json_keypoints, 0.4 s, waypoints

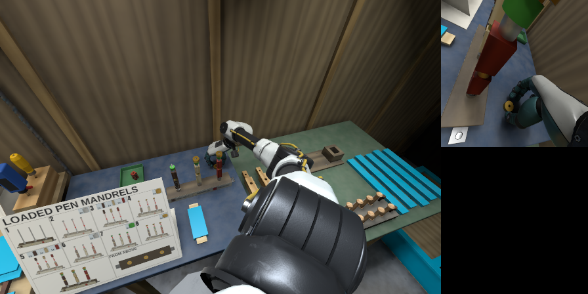R 376 -579 832, 0 0 -100, 90 43 0, 31, tips 16 24 125, 24 70 126, 6 69 125, -10 40 65, -22 40 59. Base. Head -58 45. Camera 34 -76 1552, 38 -60 -71, -85 -53 0
{"arm": {"points": [375.5, -578.4, 952.0, 352.8, -589.5, 832.0, 398.6, -567.8, 832.0], "thumb": [15.8, 23.7, 124.9], "index": [23.8, 69.6, 125.8], "middle": [6.5, 69.3, 125.3], "ring": [-10.3, 40.5, 65.5], "little": [-21.9, 39.5, 58.9]}, "base": [0.0, 0.0, 0.000], "head": [-1.009, 0.782]}

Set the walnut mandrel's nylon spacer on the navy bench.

{"arm": {"points": [374.8, -578.5, 962.5, 352.5, -589.2, 842.5, 397.5, -567.9, 842.5], "thumb": [14.8, 24.7, 123.9], "index": [24.3, 70.2, 125.8], "middle": [6.5, 69.1, 125.2], "ring": [-10.3, 40.5, 66.5], "little": [-21.6, 39.3, 59.5]}, "base": [0.0, 0.1, 0.000]}
